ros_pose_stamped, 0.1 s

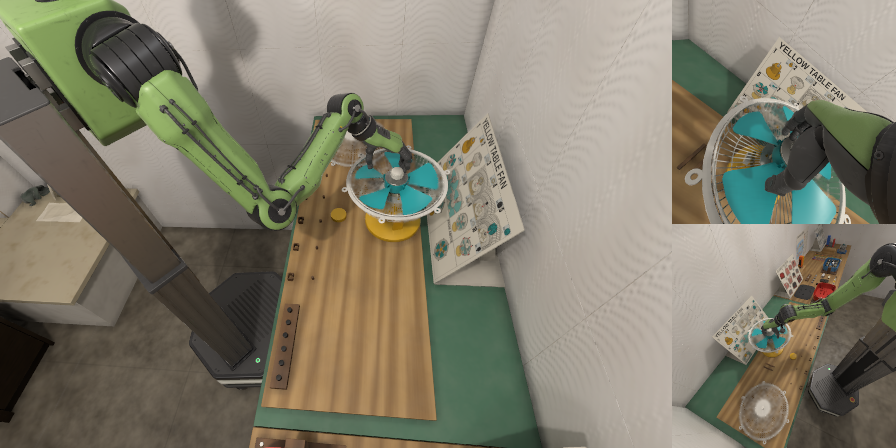R 497 -360 223, 0 0 -100, 71 -71 0, 70, tips 15 4 124, 21 89 126, 4 89 125, -12 94 121. Base. Camera -77 -792 887, 40 46 -79, 70 -71 -7
pose: {position: {x: 0.4967, y: -0.3598, z: 0.2229}, orientation: {x: 0.924, y: 0.382, z: 0.002, w: 0.002}}
gripper: {position: 0.0703}
thumb: {thumb_x: 0.0154, thumb_y: 0.0040, thumb_z: 0.1241}
index: {index_x: 0.0212, index_y: 0.0894, index_z: 0.1256}
middle: {middle_x: 0.0039, middle_y: 0.0892, middle_z: 0.1255}
ring: {ring_x: -0.0115, ring_y: 0.0936, ring_z: 0.1212}
base: {forward: 0.0000, left: 0.0000, turn_left: 0.000}

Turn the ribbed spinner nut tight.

pose: {position: {x: 0.4828, y: -0.3732, z: 0.2227}, orientation: {x: 0.940, y: 0.341, z: 0.002, w: 0.002}}
gripper: {position: 0.0701}
thumb: {thumb_x: 0.0155, thumb_y: 0.0041, thumb_z: 0.1241}
index: {index_x: 0.0211, index_y: 0.0896, index_z: 0.1256}
middle: {middle_x: 0.0039, middle_y: 0.0889, middle_z: 0.1254}
ring: {ring_x: -0.0123, ring_y: 0.0894, ring_z: 0.1220}
